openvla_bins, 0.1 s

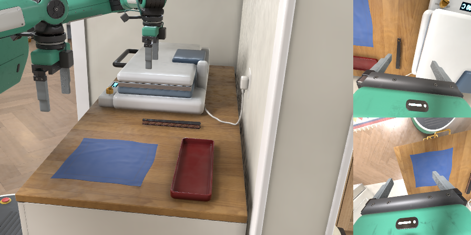R -287 -49 915, -3 92 40, 13 -39 91, 110. L -84 -195 1318, -3 92 40, 13 -39 91, 110. Base. Camera 552, 3 -92 -40

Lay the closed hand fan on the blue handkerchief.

137 136 126 128 152 139 162 136 134 122 128 128 128 162 128 128 128
